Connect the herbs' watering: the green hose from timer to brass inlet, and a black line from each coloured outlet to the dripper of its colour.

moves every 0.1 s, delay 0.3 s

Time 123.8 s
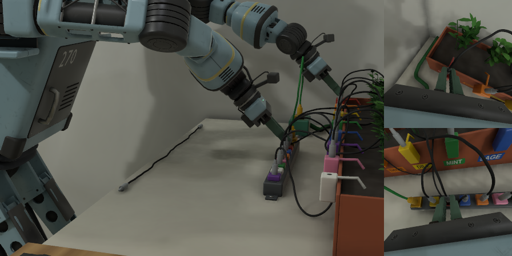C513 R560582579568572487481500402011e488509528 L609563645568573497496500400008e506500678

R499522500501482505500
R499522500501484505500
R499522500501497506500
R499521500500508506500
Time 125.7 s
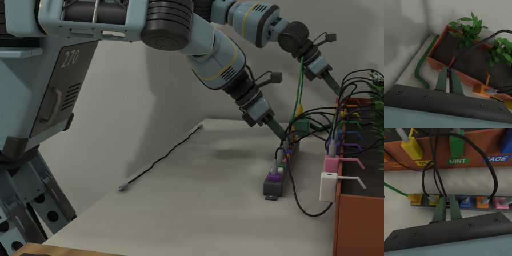C513 R560582579567574497496500400010e487507521 L609563645566575497496500400008e505500678

R500518500500518502500
R500521500501516503500
R500522500501503503500
R499523500501489504500e499505490
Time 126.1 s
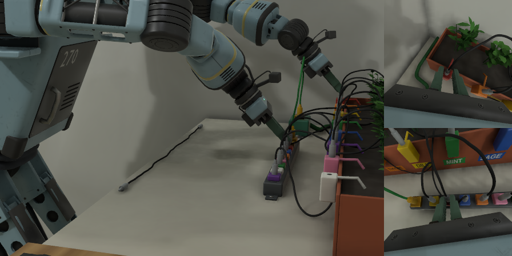C513 R560582579567573487481500402011e487510528 L609560645567574497496500400022e505499678

R499522500501482505500e499502483
R499521500501482505500e498503483
R498516500501489505500e499503490
R498511500500496505500e500501497
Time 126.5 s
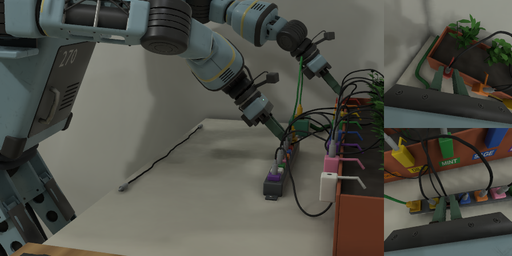C513 R560582579568572488483500402011e487509525 L608561645567574497496500400022e505500678

R498506500e500499500
R498502500
R498501500
hold
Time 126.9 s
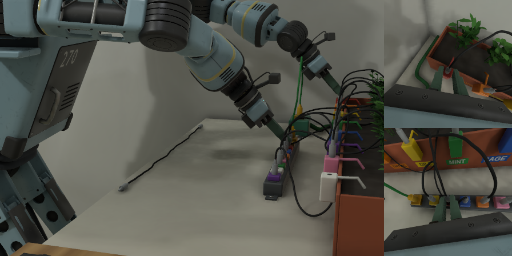C513 R560582579569573497495500400011e487507521 L609562645567574497496500400022e505500678

hold
hold
R498499500
R498497500
R498493500
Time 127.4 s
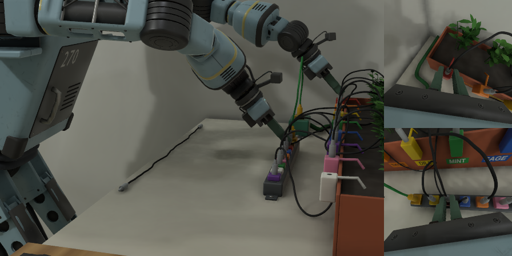C513 R560582579567574497496500400011e487507521 L609562645567574497496500400022e505499678

R498490500
R499485500 L499500500
R499481500
R499478500
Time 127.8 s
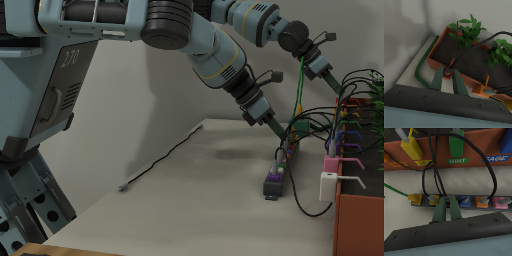C513 R560581579566575497496500400011e487506521 L610562645567574497496500400022e505499678

R500475500e499482496
R501471500e499479498
R500470500e498480497
R500471500
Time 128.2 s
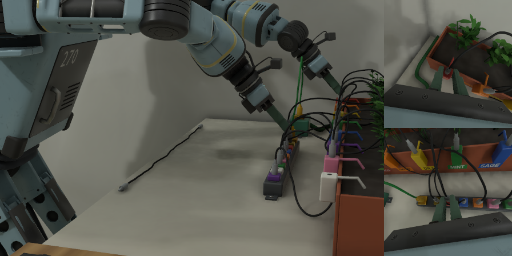C513 R559571579566575497496500400011e487500519 L609562645567574497496500400022e505500678

R500476500
R501482500
R501488500
R500493500
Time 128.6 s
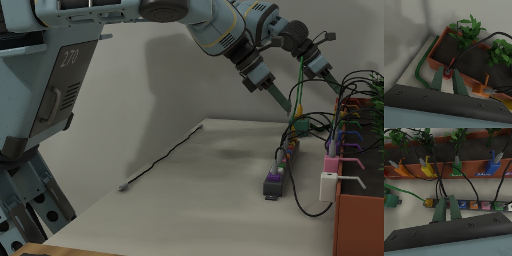C513 R559558579566575497496500400011e486492517 L609562645567574497496500400022e505499678

R500497500
hold
hold
R500500500
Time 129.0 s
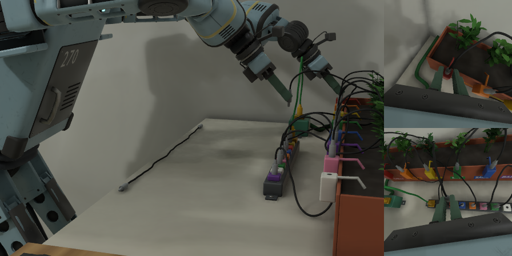C513 R559554579566575497496500400011e485490517 L609562645567574497496500400022e505500678

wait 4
R501500500
hold
hold
hold
R496503501
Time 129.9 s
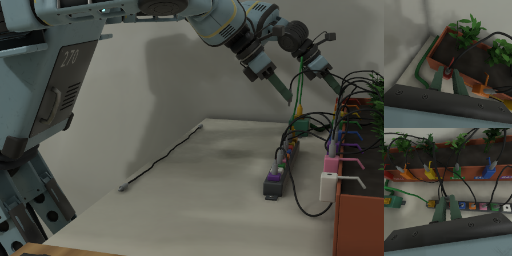C513 R560554579566575497496500400011e485490517 L609562645567574497496500400022e505500678

R492508501
R487517501e500503498
R484524501
R485530501
R488534499
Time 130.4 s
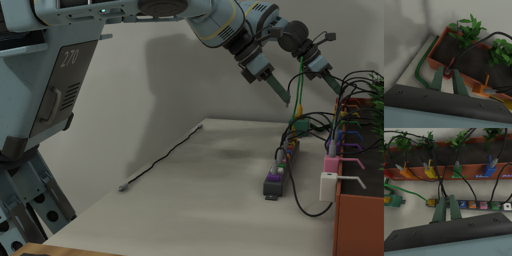C513 R557557579566575497496500400011e485491517 L609562645567574497496500400022e505500678

R493533499
R498528499e501514503
R502520499
R506513499
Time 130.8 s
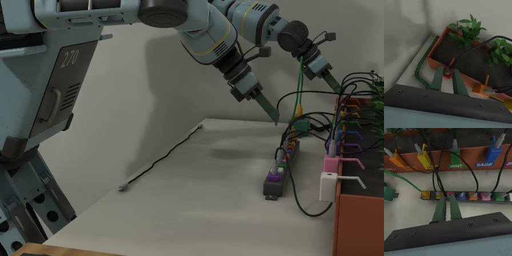C513 R551571579566575497496500400011e486499516 L609562645567574497496500400022e505500678

R509508498
R512503498
R515501498500500499500
R517500498
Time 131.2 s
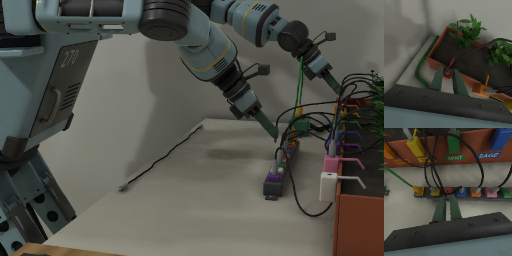C513 R553578579566575497496500400011e486503518 L609562645567574497496500400022e505500678

R519500498
R519500499e501501509
R518500499
R516499498
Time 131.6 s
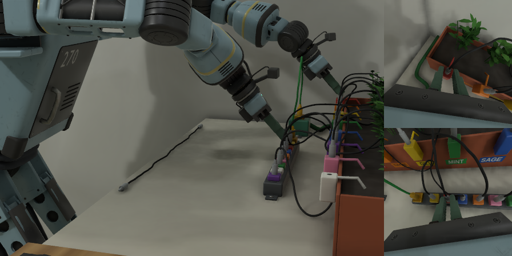C513 R560579578567574497496500400011e487505520 L609562645567574497496500400022e505500678

R510500498
R506498499
R500495500
R493493501
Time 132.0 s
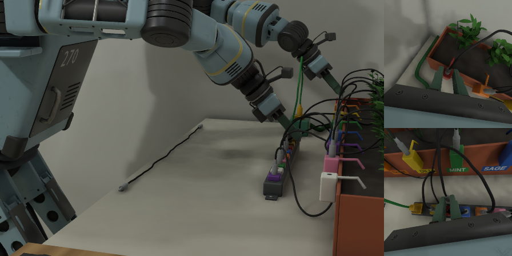C513 R567579577567574497496500400011e487506523 L609562645567574497496500400022e505500678

R487492503
R483493504
R485495503
R489498502e500494498
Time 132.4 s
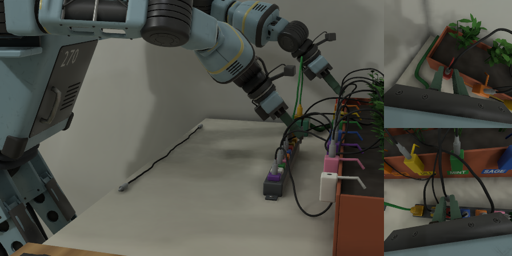C513 R566577577567574497496500400011e487504522 L609562645567574497496500400022e505500678

R494500502
hold
hold
R499500500
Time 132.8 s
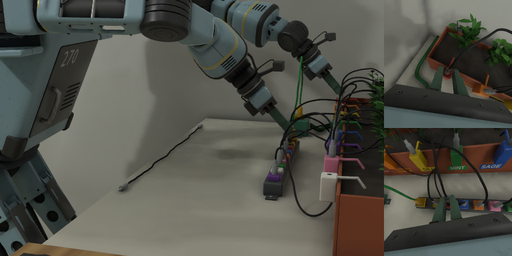C513 R560575578567574497496500400011e487502520 L609562645567574497496500400022e505500678

hold
R500500500
hold
hold
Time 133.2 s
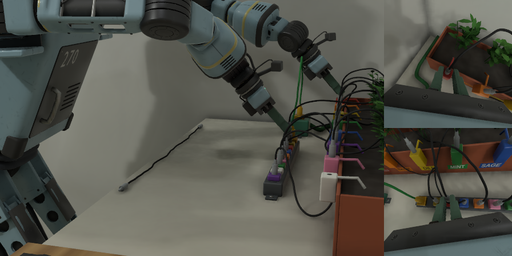C513 R560575579567574497496500400011e487502520 L609562645567574497496500400022e505500678

R500498500499503499500
R499496500499507497500
R496495501499512497500
R494496501499516499500
R492498501500517500500
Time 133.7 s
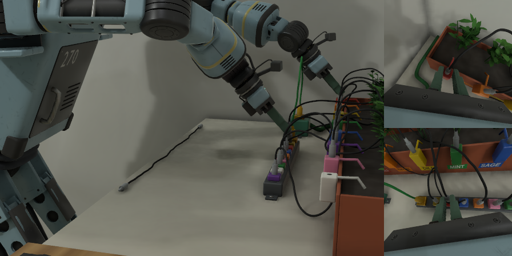C513 R560574579568573494493499400011e487502522 L609562645567574497496500400022e505500678

R491500500500518500500e502502521
R491501499500517500500
R492501500500516500500
R494504499500513500500
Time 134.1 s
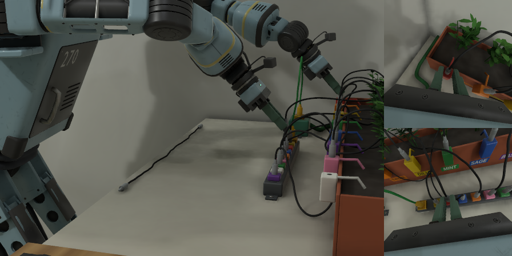C513 R557573579566572478469499405011e488503529 L609562645567574497496500400022e505500678

R495505499499509500500
R498503499500505500500
R499502500500502500500
hold
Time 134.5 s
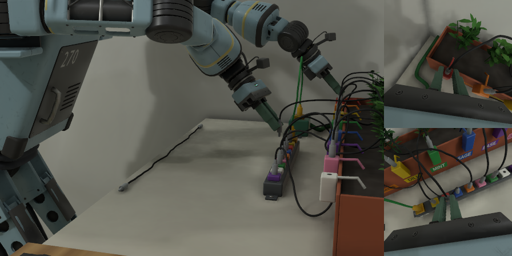C513 R554574579559572464449499414011e488506535 L609562645567574497496500400022e505500678

hold
hold
R500505500
R500509500
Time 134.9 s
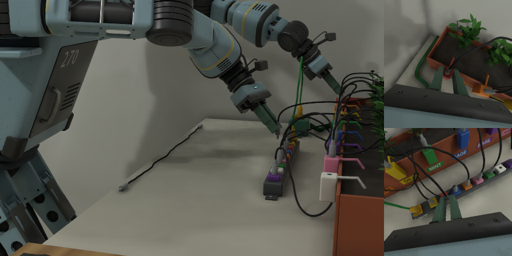C513 R553575579558572462446499416011e488506536 L609562645567574497496500400022e505500678

R501510500
R503507499
R504505499
R506503499
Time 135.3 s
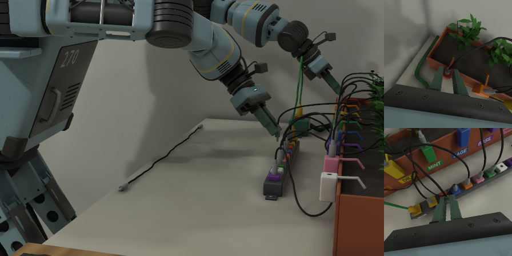C513 R553578579558572462447499415011e488508537 L609562645567574497496500400022e505500678

R508501499
R508500499
R509499500e500498506
R508500502
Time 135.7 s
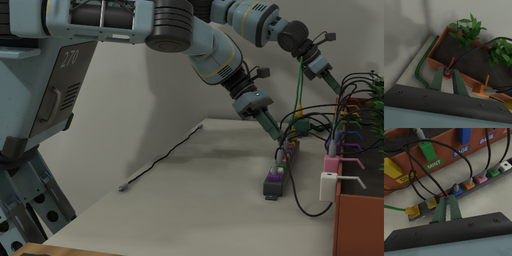C513 R555580578558572462447499415011e488510538 L609562645567574497496500400022e505500678

R507500503
R504500502
R502500501
R501501500
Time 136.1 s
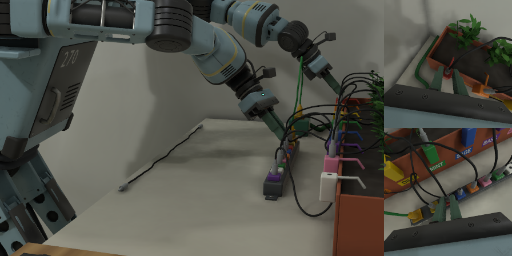C513 R559579578558572462446499416011e487510540 L609562645567574497496500400022e505500678

R500503500
R500505500
R500507500
R500508500
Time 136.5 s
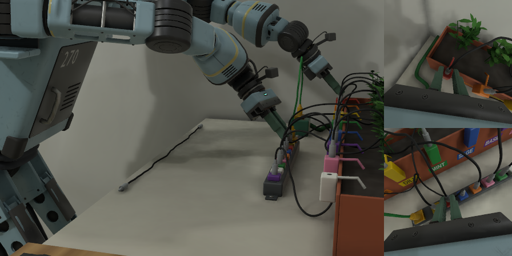C513 R560580579558572462447499415011e487511541 L609562645567574497496500400022e505500678

R501507500
hold
R501505499501500501500
hold
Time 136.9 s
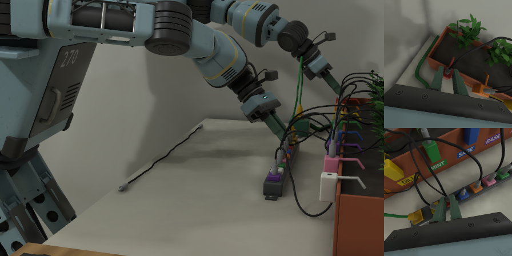C513 R560581579559571462446499416011e487512541 L609562645567574497496500400022e505500678

R501505499501501501500
R501510500500506501500
R501515500500512501500
R501515500501514500500
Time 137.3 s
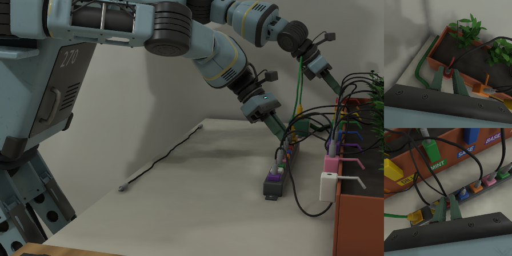C513 R560581579558572462446499416011e487512541 L609562645567574497496500400022e505500678

R501517500502512501500
R501518500502502502500e497516504
R501517500502491503500
R501513500502485504500
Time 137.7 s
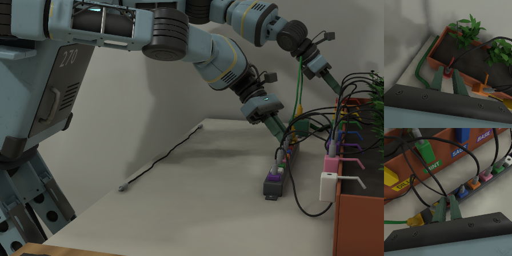C513 R560582579553570452433499426011e485517551 L608562645567574497496500400022e505500678

R500508500503485504500
R500504500502490504500
R500500500
R500499501
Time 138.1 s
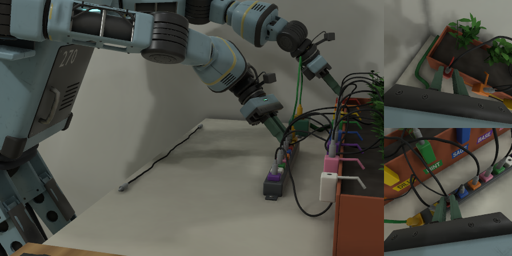C513 R560583579558570458442499419011e487516542 L609562645567574497496500400022e505500678

hold
hold
hold
R499499500501500500513
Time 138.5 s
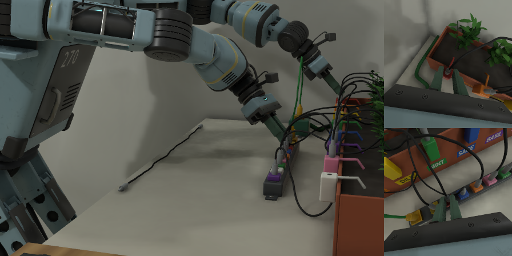C513 R560583579558572462446498416011e487515540 L609562645567574497496500400022e505500678

hold
R500499500500500500500
hold
R499500500 L500499500
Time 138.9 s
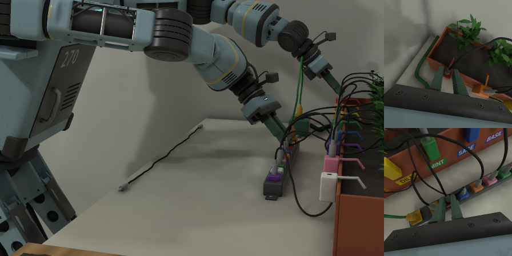C513 R560582579558572463447499415023e487515540 L609562645567574497496500400022e505499678

R496495501 L502492499
R493488502 L504482499
R486482502 L505469498
R479478501501498502500e503480484 L506459497
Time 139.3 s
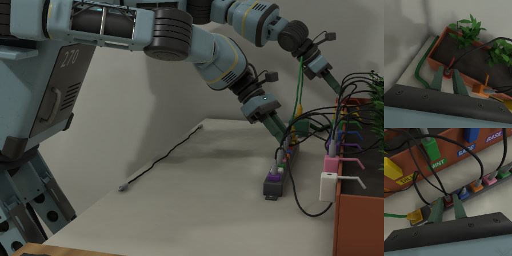C513 R559581579558572463447499415023e487514540 L610561645567574497496500400022e505499678

R474477500503492506500e502476472 L505449495e499477494
R471480497505487510500e499478462 L500445494e497472496
R471484495506484513500 L489445490500502502500
R472488495506483514500 L478453486500505505500
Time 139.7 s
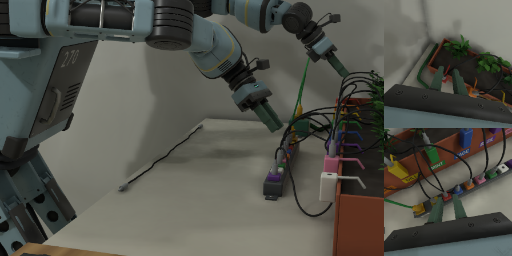C513 R551572580557575467451499413024e488506532 L612543643567574497496500400022e505492676

R472491494505483515500 L474471488501512511500
R471491493504483516500 L474487490503520516500
R470492491503483516500 L474497492505523519500
R469493489502482515500e491491474 L472499493506523520500
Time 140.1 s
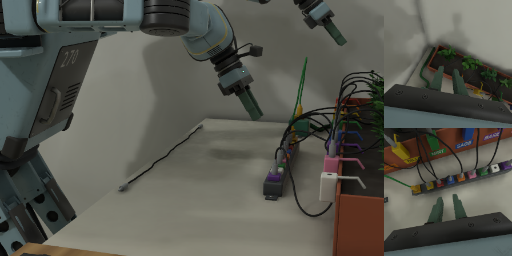C513 R538566578546588487474499403024e486500515 L604523638560580492487500401022e502481679

R468494487501483515500 L469499495508523519500
R467495485500483516500 L466500498509523517500
R467497484498483516500 L464502501511523517500
R467497484497483515500 L462503504513523516500e500494494
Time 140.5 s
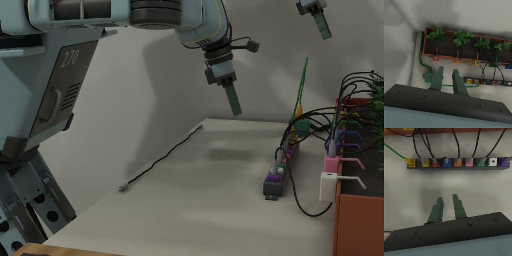C513 R524563573527596500501499400024e482497502 L591522636530594484453500412022e504481673

R466498482497483515500 L459505506514523515500e497492504
R466499481496483515500e495498492 L456507509515522513500e495491512
R467500481495483515500 L453510513516522512500e493490519
R468501480494483514500 L451513516517523511500
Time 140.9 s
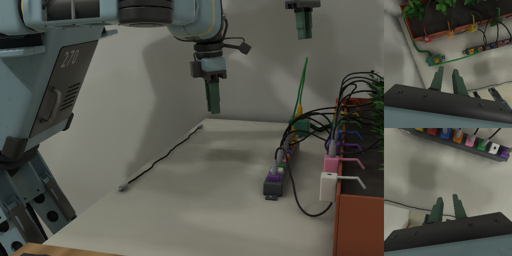C513 R510561566504600500527499404024e478497495 L575523637504600496425500434022e503479672

R468502479493483514500 L449514519518523509500
R469503479492483513500 L448516521519522507500
R470504479491483512500 L447519524519521506500e488495527
R472505479490483512500 L448522525518520505500e489496523
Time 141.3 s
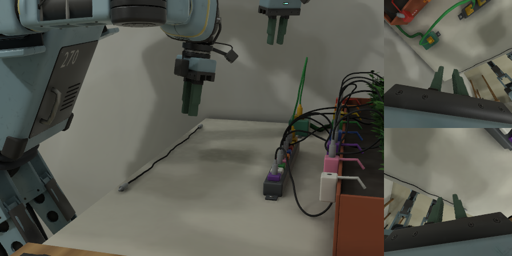C513 R495562557484598490551500414024e476497491 L553528643491597523407500463022e500475682

R473507479489483512500 L451525525517519503500e490498521
R474508480489483511500 L454528525516519501500e492502518
R477508480488483509500e506491512 L457531525516519500500
R478510480488483509500e508482519 L460537524515517499500
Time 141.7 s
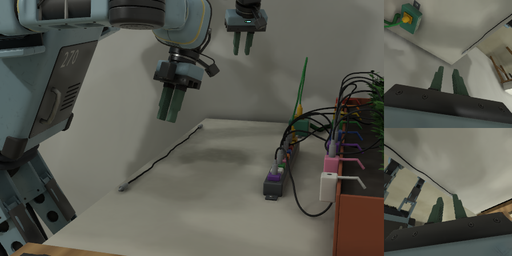C513 R482564548471591470572500431024e476498492 L531537654497586551400500494022e495474692

R481510481487483508500e509484521 L466541522513515498500
R482513481487483507500e509499520 L471546520511513499500
R483518481487484506500e509512517 L478550518507509499500
R483523481489486505500e508518516 L483552515504504499500
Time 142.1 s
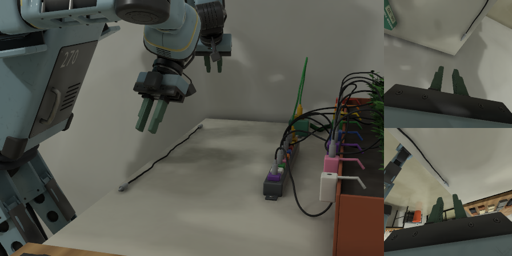C513 R472568539471579446588500452024e479493499 L514553664515572568402501521022e495478696

R485527485493491503500e506519510 L489550512
R489528489 L494544509500501500500
R494523493 L497533505
R497516496 L500521503
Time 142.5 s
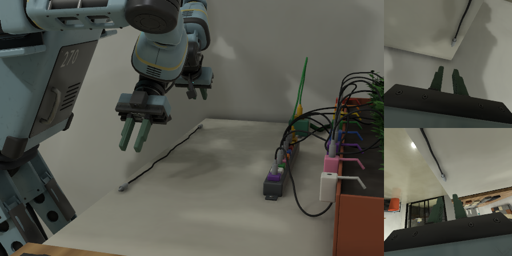C513 R465578531478567429596501471024e483499505 L506575671522566571404500529022e499491693

R499509499500500500500 L500511501
L500504501
hold
L500500500
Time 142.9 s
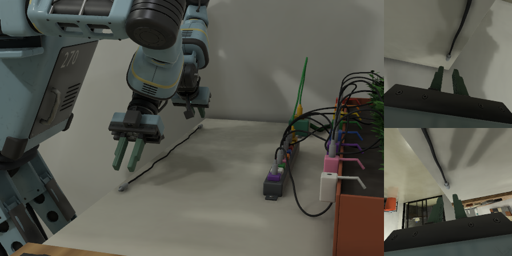C513 R463586529478567429596500471024e483505505 L505585673522567571405500530022e501498692

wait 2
R500508496 L504507502500499500500
R501516493500499500500 L506515505e499512504
R501517495 L505517504500499500500e498517505
R501514499 L502514502e498515504
